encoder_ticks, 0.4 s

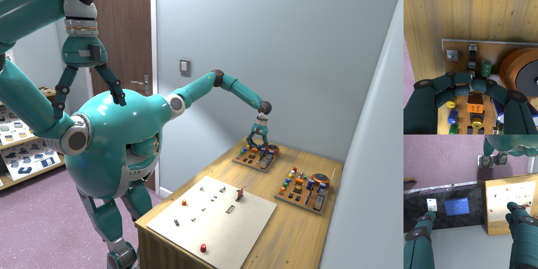R joints 29 147 29 85 -31 114 121, 330 -291 448, 0 0 -100, 0 100 0, 126, tips 0 -75 146, 12 74 147, -12 74 147. L joints 60 115 -62 92 -68 69 -1, 370 598 28, -6 1 -100, 100 7 -6, 1, tips 0 9 130, 12 -8 129, -12 -8 130. Torso joints 401. Base. Camera 850 -575 624, -54 74 -40, 79 61 5
2380,3715,2380,3019,1698,3340,3424,126,0,-75,146,12,74,147,-12,74,147,2733,3352,1339,3096,1273,2830,2037,1,0,9,130,12,-8,129,-12,-8,130,401,0,0,2048

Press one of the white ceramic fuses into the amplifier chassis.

2380,3716,2381,3018,1698,3340,3424,126,0,-75,146,12,74,147,-12,74,147,2732,3353,1339,3096,1274,2828,2037,6,0,13,130,12,-11,129,-12,-11,131,401,0,0,2048
